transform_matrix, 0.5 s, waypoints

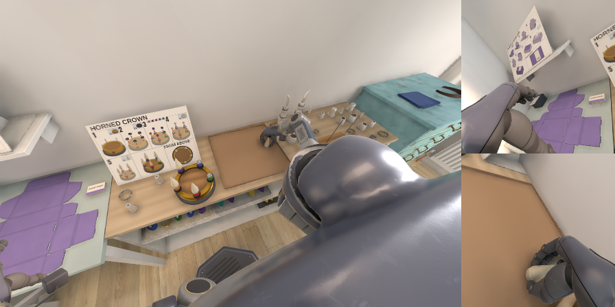R 444 -571 36, 0 0 -100, 95 31 0, 22, tips 15 26 124, 24 63 126, 7 63 125, -10 40 66, -21 39 59. L 400 328 264, 54 17 -83, -79 -24 -56, 96, tips 15 12 123, 21 -106 124, 4 -106 125, -13 -107 122, -28 -104 102. Base. Head -37 52. Camera 93 -47 697, 50 -37 -79, -60 -80 0
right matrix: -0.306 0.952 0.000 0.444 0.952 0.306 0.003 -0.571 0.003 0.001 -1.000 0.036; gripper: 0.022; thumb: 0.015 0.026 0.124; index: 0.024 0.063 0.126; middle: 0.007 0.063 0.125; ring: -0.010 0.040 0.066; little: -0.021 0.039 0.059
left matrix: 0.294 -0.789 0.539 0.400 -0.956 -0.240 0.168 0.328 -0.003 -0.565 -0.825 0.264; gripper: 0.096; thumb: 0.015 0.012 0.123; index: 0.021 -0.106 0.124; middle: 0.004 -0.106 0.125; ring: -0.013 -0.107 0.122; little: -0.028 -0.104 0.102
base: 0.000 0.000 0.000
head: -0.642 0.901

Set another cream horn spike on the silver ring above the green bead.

right matrix: -0.394 0.919 0.002 0.444 0.919 0.394 0.000 -0.550 -0.001 0.002 -1.000 0.109; gripper: 0.005; thumb: 0.016 0.038 0.121; index: 0.023 0.059 0.123; middle: 0.006 0.055 0.123; ring: -0.010 0.040 0.060; little: -0.021 0.040 0.054
left matrix: 0.294 -0.789 0.539 0.400 -0.956 -0.241 0.168 0.328 -0.003 -0.565 -0.825 0.264
